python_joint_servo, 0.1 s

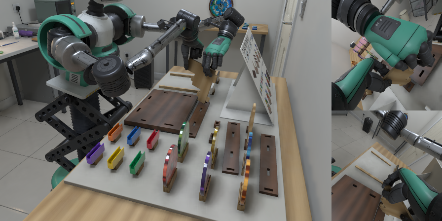R joints 91 31 -60 99 99 -81 -23, 476 11 163, -3 0 -100, 1 100 0, 3, tips 14 36 124, 23 53 124, 7 54 125, -10 43 56, -22 42 51. L joints 99 9 -62 53 106 -95 -67, 575 -28 158, -2 -3 -100, 39 92 -4, 3, tips 15 -37 124, 23 -55 125, 6 -55 125, -10 -41 57, -21 -41 52. Torso joints 161. Base. Camera 717 -1011 501, -27 84 -46, 95 31 1
right.servo_j([1.587, 0.544, -1.051, 1.735, 1.729, -1.416, -0.401])
right.gripper.move(0.003)
right.move_thumb(0.014, 0.036, 0.124)
right.move_index(0.023, 0.053, 0.124)
right.move_middle(0.007, 0.054, 0.125)
right.move_ring(-0.010, 0.043, 0.056)
right.move_little(-0.022, 0.042, 0.051)
left.servo_j([1.720, 0.164, -1.081, 0.917, 1.855, -1.654, -1.166])
left.gripper.move(0.003)
left.move_thumb(0.015, -0.037, 0.124)
left.move_index(0.023, -0.055, 0.125)
left.move_middle(0.006, -0.055, 0.125)
left.move_ring(-0.010, -0.041, 0.057)
left.move_little(-0.021, -0.041, 0.052)
torso.move(0.161)
base.move(0.000, 0.000, 0.000)

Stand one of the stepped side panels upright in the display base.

right.servo_j([1.586, 0.543, -1.051, 1.734, 1.730, -1.415, -0.401])
right.gripper.move(0.005)
right.move_thumb(0.014, 0.034, 0.124)
right.move_index(0.023, 0.055, 0.124)
right.move_middle(0.007, 0.056, 0.125)
right.move_little(-0.021, 0.041, 0.051)
left.gripper.move(0.000)
left.move_thumb(0.017, -0.056, 0.117)
left.move_index(0.022, -0.045, 0.122)
left.move_middle(0.005, -0.046, 0.120)
left.move_ring(-0.011, -0.042, 0.057)
left.move_little(-0.021, -0.041, 0.051)
